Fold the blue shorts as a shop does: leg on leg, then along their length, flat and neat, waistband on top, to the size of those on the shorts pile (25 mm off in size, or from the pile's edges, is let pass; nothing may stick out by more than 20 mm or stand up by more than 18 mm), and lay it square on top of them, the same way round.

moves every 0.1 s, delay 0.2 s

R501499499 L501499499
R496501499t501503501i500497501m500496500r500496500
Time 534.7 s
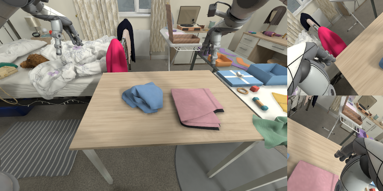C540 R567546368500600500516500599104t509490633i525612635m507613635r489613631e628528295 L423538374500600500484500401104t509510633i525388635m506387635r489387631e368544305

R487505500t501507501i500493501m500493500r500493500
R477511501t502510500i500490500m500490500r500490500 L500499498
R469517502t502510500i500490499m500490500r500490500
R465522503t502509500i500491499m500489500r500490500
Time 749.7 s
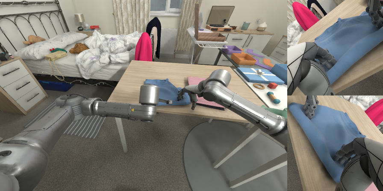C540 R563617371502600497449504586082t511503634i525600635m506602635r489599632e630586286 L513619367501599511491511401081t511497634i525399635m506399636r489400631e422588334

R497501490m501497501 L497505494505503499500m500503500
R497501490499502499500m501497501 L497505494506503499500i500504500m500504500
R497501490499503499500i500498501m500497501 L496505495506502499500
R497501490m500497500 L496505495506502499500i500504500m500504500
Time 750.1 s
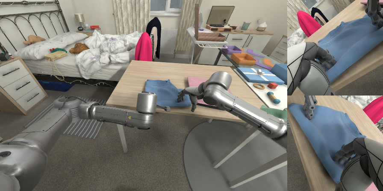C540 R562617368502600497452504588080t511503634i525599635m507600635r489599632e631588284 L512620366503598521488521403081t511497634i525400636m506399635r489400631e419591332

R497501491499502500500m500497500 L497505495505503499500e492502496
R497502490500503501500 L497505495505503499500m500504500
R497503489502503502500m500497500 L497505495506502499500
R498505488506502503500 L497505495506502499500i500503501
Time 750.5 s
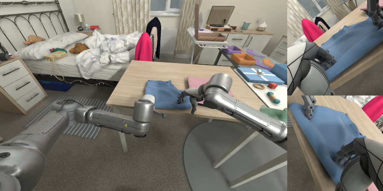C540 R561617364502600497455504589079t511503634i525598636m506599636r489599632e632589283 L511622364505595530485530406080t511497634i525401635m506400635r489400631e416592331

R499507488510502505500 L497505495506503499500
R498508488513502506500i501499500 L496505495506503499500
R498509488514503506500 L497505495506503499500
R497509489514503506500 L497505496506502499500m499504501
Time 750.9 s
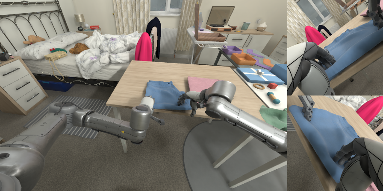C540 R560619361497600506459493591079t511503634i525598636m506599636r489599632e634594276 L510623363508592539482540410079t511497634i525401636m507401635r489400631e413595328

R497509489514502506500i500499500 L497505496505502499500
R497509489513502505500e494529467 L497505496505503498500
R497509489514502505500i500498499m501497499e490531466 L497505496506503498500i500504500m500504500
R496509490514503505500e485534465 L496505496506502498500e492502496
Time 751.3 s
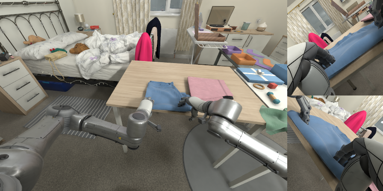C540 R559622358489596527464470588079t511503634i525599636m506599636r489599632e634607262 L509624362511587547480549415080t511497634i525401636m506401636r489400631e410597326

R496509491514503506500e480535464 L496505496506502498500
R497508492514502505500e476535463 L497505496506503498500i500504500
R497508492514502505500i500498501e473533464 L497505497505503499500
R498506494509502503500m499498501 L498503498503502499500m500504499
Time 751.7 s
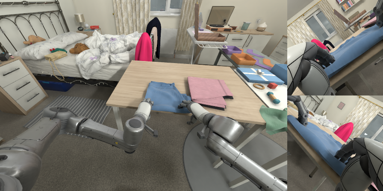C540 R558624355484588544469453583079t511503634i525599635m507598635r489599632e628620247 L508625361515583554478556420079t511497634i525401636m506401636r489400631e407598324

R499504497504501501500 Li499504500
hold
hold
Ri500496501
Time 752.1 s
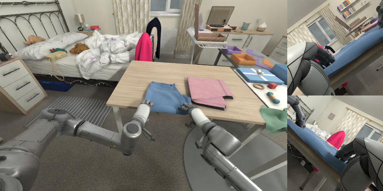C540 R557626353480579559475438574079t511503634i525600635m507599635r489599632e621629237 L508626361519578559477562425079t511497634i525402635m506402635r489400631e405599323

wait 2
Ri500496500 Lm501503500
Lm501502500
Li500503501
Ri500497500m500497500 Lt500498500i500505500m500503500r500502500
R499500500500500500500t501504500i500495500m500495500r500496500 L500501499500500500500t501494500i500507500m500506500r500505500
R498500500501500501500i500494500 L500501499502500500500i500506500m500505500r500505500
R498500500502500501500t501504500i500494500m500495500r500496500 L500501500502500500500t501494500i500500501m500505500r500505500
R499500500502500501500t501504500i500494500m500495500r500496500 L500501500502500499500t501495500i500499500m500505500r500505500
